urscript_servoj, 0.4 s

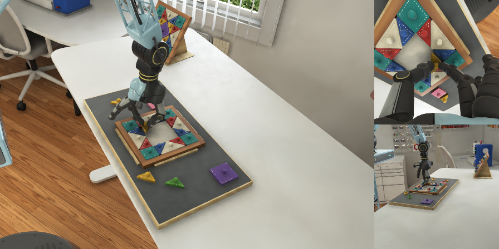R joints 8 38 13 123 -13 23 -121, 585 47 82, -4 5 -100, -72 69 6, 8, tips 0 -17 176, 30 111 167, 0 14 178, -30 113 166. Torso joints 622. Base. Camera 229 -751 822, 42 63 -65, 87 -49 8
servoj([0.1344, 0.6579, 0.2324, 2.1408, -0.2329, 0.3994, -2.1052])
rq_move(241)
set_thumb([0.000, -0.017, 0.176])
set_index([0.030, 0.111, 0.167])
set_middle([0.000, 0.014, 0.178])
set_ring([-0.030, 0.113, 0.166])
set_torso([0.622])
set_base([0.000, 0.000, 0.0000])

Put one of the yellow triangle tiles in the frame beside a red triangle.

servoj([0.1278, 0.6850, 0.2247, 2.1391, -0.2498, 0.3754, -2.1079])
rq_move(255)
set_thumb([0.000, -0.014, 0.175])
set_middle([0.000, 0.010, 0.177])
set_ring([-0.030, 0.117, 0.164])
set_base([0.000, 0.000, 0.0002])
